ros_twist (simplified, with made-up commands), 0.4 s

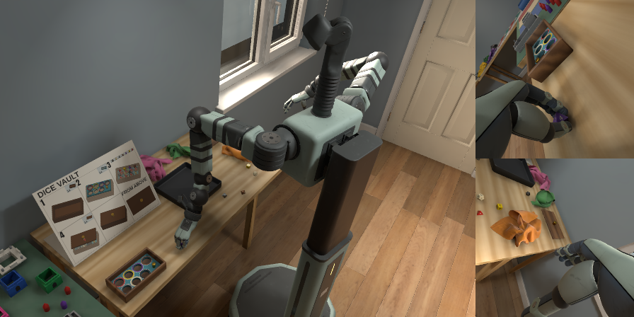R 438 -408 212, 0 2 -100, 73 68 2, 81, tips 13 -10 103, 18 89 104, 3 90 105, -11 90 102. L 259 414 13, 0 0 -100, 35 -94 0, 9, tips 13 -26 105, 20 -45 106, 5 -51 106, -8 -34 56. Base. Camera -529 970 1194, 55 -57 -62, -67 -73 8

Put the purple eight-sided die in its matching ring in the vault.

right_twist: {linear: {x: 0.000, y: 0.000, z: 0.000}, angular: {x: 0.00, y: 0.00, z: 0.00}}
right_gripper: {position: 0.081}
right_thumb: {thumb_x: 0.000, thumb_y: 0.000, thumb_z: 0.000}
right_index: {index_x: 0.000, index_y: 0.000, index_z: 0.000}
right_middle: {middle_x: 0.000, middle_y: 0.000, middle_z: 0.000}
right_ring: {ring_x: 0.000, ring_y: 0.000, ring_z: 0.000}
left_twist: {linear: {x: -0.001, y: 0.001, z: 0.014}, angular: {x: 0.00, y: 0.00, z: 0.00}}
left_gripper: {position: 0.000}
left_thumb: {thumb_x: 0.000, thumb_y: -0.007, thumb_z: -0.002}
left_index: {index_x: -0.001, index_y: 0.000, index_z: -0.003}
left_middle: {middle_x: 0.000, middle_y: 0.001, middle_z: 0.000}
left_ring: {ring_x: 0.000, ring_y: 0.000, ring_z: -0.006}
cmd_vel: {linear: {x: 0.000, y: 0.000}, angular: {z: 0.000}}
